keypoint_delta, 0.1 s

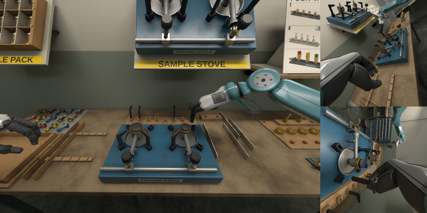R 152 259 381, -28 72 64, -92 -1 -38, 4, tips 15 38 125, 21 57 126, 5 56 126. L -385 256 197, 20 97 17, -72 26 -65, 22, tips 15 -28 124, 21 -65 125, 5 -65 125. Base. Head 0 33. Camera 438, 0 54 84, 100 0 0

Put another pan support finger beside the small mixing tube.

R516499459473509478485509475t501510497i499495498m500495498 L500500500497501497503499503t500500500i500500500m500500500 B500500500 E499500
